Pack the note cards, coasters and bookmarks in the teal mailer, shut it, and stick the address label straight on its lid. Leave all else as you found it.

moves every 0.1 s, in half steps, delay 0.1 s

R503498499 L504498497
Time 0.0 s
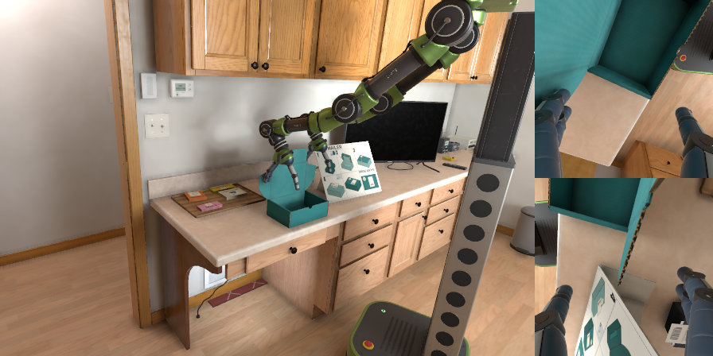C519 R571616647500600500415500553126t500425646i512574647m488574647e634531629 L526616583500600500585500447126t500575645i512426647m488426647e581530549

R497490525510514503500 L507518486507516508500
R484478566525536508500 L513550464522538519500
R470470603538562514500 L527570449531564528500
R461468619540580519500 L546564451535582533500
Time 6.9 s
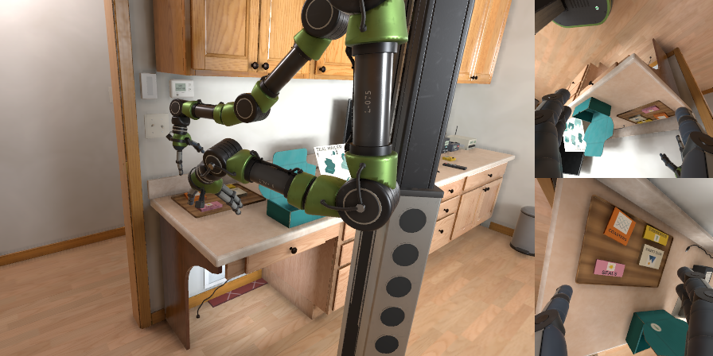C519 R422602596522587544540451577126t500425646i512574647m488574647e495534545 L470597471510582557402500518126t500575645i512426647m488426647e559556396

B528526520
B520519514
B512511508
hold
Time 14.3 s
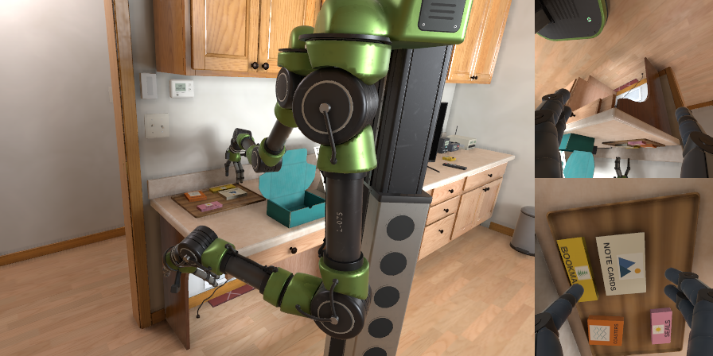C519 R468636652500600500562500422102t500440645i512559647m488559647e509584557 L458647455507582557401500513126t500575645i512426647m488426647e549606383

R504586497
R504606495
R504594497500498500500
R504570497
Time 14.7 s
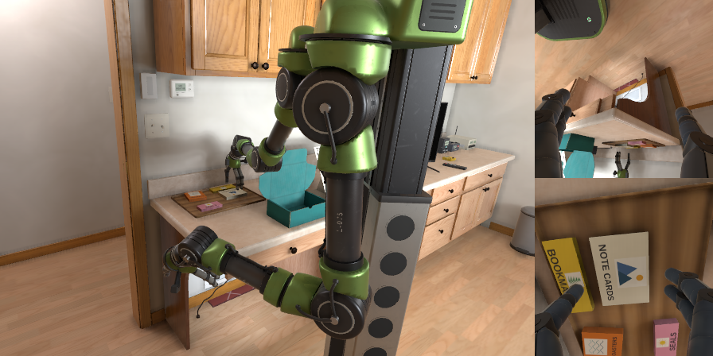C519 R468649652500600500562500422102t500440645i512559647m488559647e509583558 L458647455507582557401500513126t500575645i512426647m488426647e549606383

R502550496
R502530496
hold
hold
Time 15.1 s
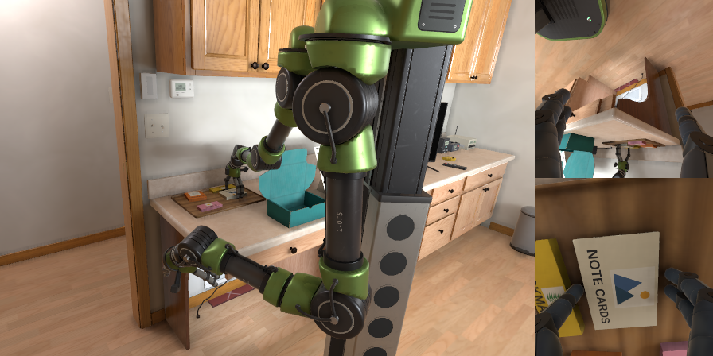C519 R468657652500600500563499422102t500440645i512559647m488559647e509582559 L458647455507582557401500513126t500575645i512426647m488426647e549606383

hold
hold
Rt500505500i500496500m500496500
hold
Rt500505500i500495500
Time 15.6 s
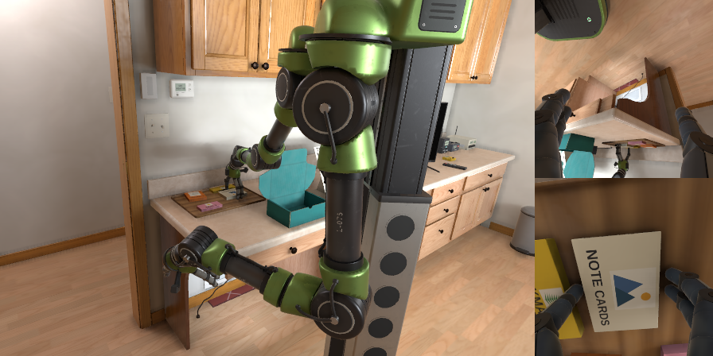C519 R468657652500600499563499422099t500442645i512558647m488558647e509582559 L458647455507582557401500513126t500575645i512426647m488426647e549606383

Rt500505500i500495500m500495500
Rt500506500i500495500m500495500
Rt500500501i500495500m500495500
Rt500499500i500494500m500494500
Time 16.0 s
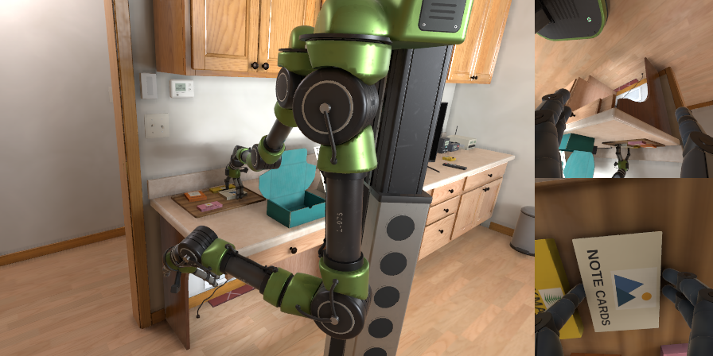C519 R468657652500600500563499422090t500447645i512554646m488555646e509582559 L458647455507582557401500513126t500575645i512426647m488426647e549606383

Ri500494500m500494500
Ri500494500m500494500
Ri500494500m500494500
Ri500494500m500494500
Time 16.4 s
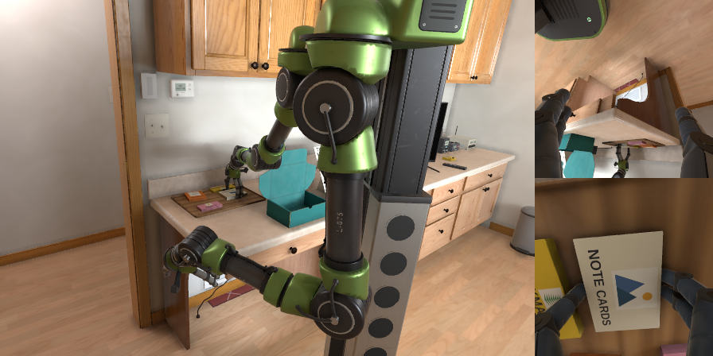C519 R468657652500600500563499422088t500446645i512550646m488550646e509582559 L458647455507582557401500513126t500575645i512426647m488426647e549606383

Ri500498500m500494500
Ri500499501m500494501
Rt500506501i500496501m500496501
Rt500513501i500490501m500491501
Rt500520500i500484500m500486500
